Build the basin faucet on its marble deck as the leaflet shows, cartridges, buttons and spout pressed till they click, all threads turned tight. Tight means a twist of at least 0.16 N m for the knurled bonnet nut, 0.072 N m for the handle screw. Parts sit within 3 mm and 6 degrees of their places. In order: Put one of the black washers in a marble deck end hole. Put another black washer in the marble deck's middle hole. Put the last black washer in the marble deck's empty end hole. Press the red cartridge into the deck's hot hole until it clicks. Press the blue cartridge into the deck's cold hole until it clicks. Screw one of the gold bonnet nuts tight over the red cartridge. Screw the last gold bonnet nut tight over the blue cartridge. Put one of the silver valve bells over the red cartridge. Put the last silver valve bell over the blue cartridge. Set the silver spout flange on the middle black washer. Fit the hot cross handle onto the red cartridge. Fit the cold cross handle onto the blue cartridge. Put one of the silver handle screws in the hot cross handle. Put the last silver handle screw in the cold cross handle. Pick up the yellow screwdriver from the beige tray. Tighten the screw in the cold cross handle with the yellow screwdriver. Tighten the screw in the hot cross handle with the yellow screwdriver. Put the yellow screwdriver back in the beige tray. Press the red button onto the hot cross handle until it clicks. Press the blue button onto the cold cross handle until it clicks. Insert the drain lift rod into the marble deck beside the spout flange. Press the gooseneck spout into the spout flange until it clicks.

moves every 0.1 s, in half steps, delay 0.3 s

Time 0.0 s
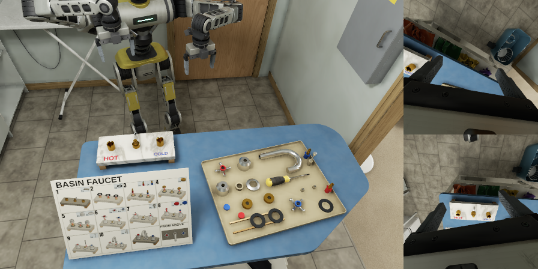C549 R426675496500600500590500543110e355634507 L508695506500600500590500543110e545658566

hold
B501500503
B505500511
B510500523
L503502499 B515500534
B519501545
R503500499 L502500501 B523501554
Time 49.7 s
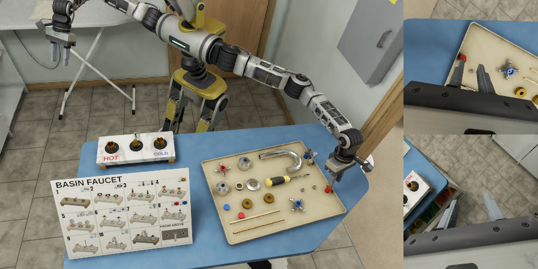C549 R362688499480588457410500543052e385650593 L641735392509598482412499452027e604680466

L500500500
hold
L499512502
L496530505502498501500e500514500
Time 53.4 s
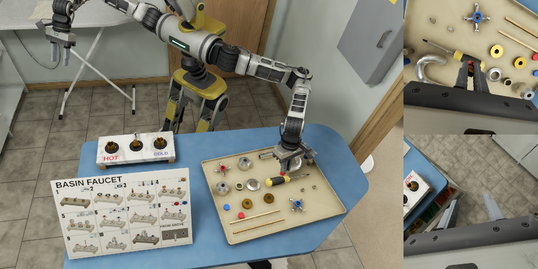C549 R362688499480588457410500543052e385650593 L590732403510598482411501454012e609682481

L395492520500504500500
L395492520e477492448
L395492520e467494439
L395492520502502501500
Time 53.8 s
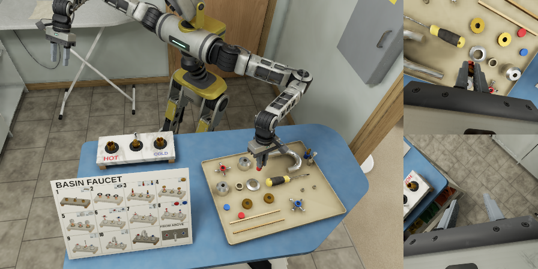C549 R362688499480588457410500543052e385650593 L567730407509598482411501455012e607680474

L395492518
L395494518499502502500
L395492520499502502500
L395492520
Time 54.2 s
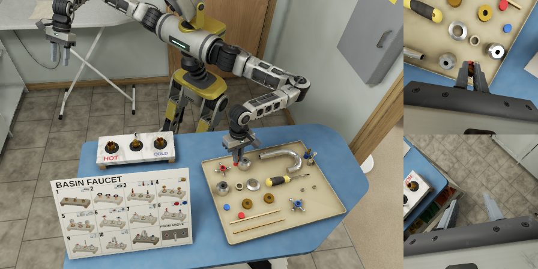C549 R362688499480588457410500543052e385650593 L544728410509598482410501457012e601678461

L395492520502504501500
L395492520e417478439
L395490518499502502500e408474447
L395492518
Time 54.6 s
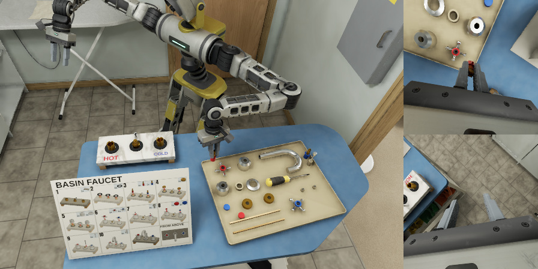C549 R362688499480588457410500543052e385650593 L521727414509598482409500458012e588673445

L395490518500502500500
L395490520500504500500
L396492521
L396492521499502502500
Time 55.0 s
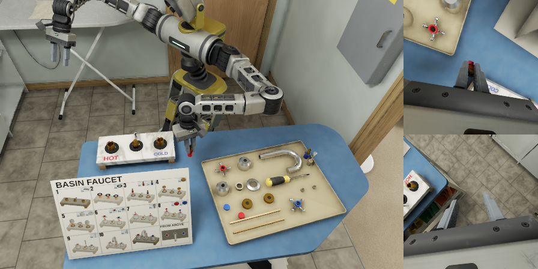C549 R362688499480588457410500543052e385650593 L498725418508598482409500459012e568669433

L395492520
L395492520499502502500
L395492520500504500500
L395492520
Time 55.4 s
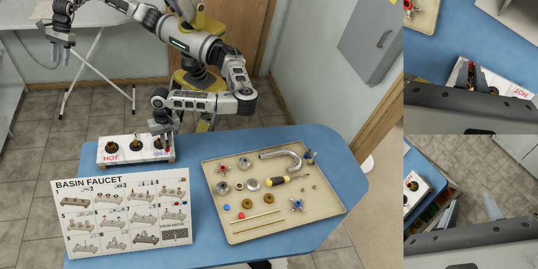C549 R362688499480588457410500543052e385650593 L478723422508598482408501461012e545666427

L395492518499502502500e401492525
L397492519499502502500e401494533
L397492519e402498542
L397494519499504502500
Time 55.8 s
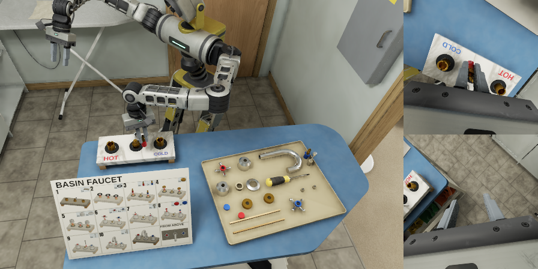C549 R362688499480588457410500543052e385650593 L452721426508598482407501462012e522665429

L400494518
L411500515
L443512509
L474524502
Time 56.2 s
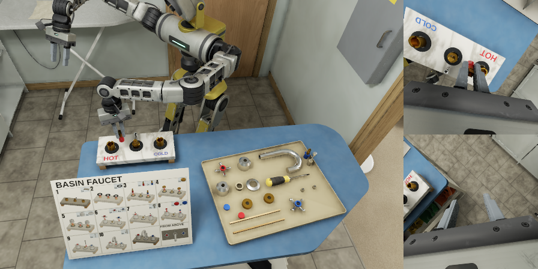C549 R362688499480588457410500543052e385649593 L429720430507598482407501464012e500664437

L493518496
hold
hold
L500500500
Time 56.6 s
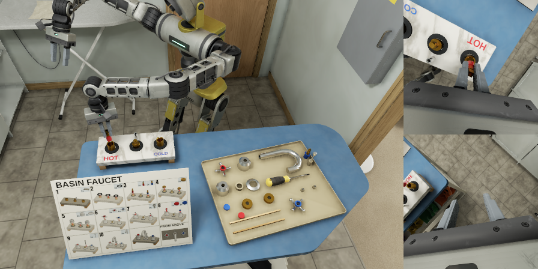C549 R362688499480588457410500543052e385650593 L418723432507598482407500464012e487667447

L500502500
L500512500501502498500
L502522501
L500522500
L501518498
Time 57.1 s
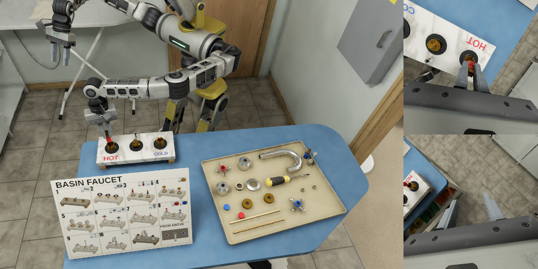C549 R362688499480588457410500543052e385650593 L418724432507598482406500465012e487668447

L500518500
L500520500
L500522500
L500522500
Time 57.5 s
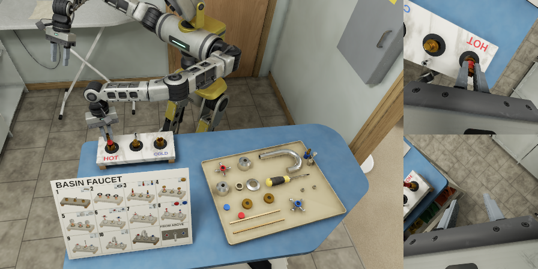C549 R362688499480588457410500543052e385650593 L418728432507598482406501465012e486670447

L500522500
L500520500
L500524500
L500524500501500498500
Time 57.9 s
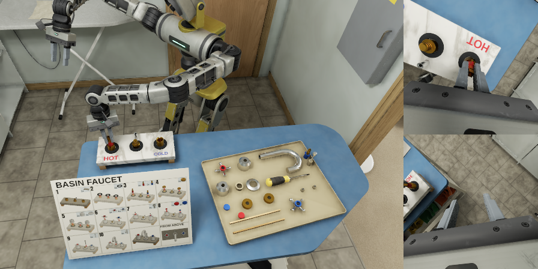C549 R362688499480588457410500543052e385650593 L418732432507598482406500465012e486672447

L500524500
L500526500
hold
hold
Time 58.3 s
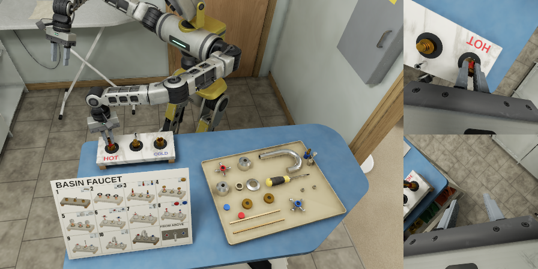C549 R362687499480588457410500543052e385649593 L418734432507598482406500465012e486673447

hold
L500514500
L500508500
L500502500
L500498500
L500496500
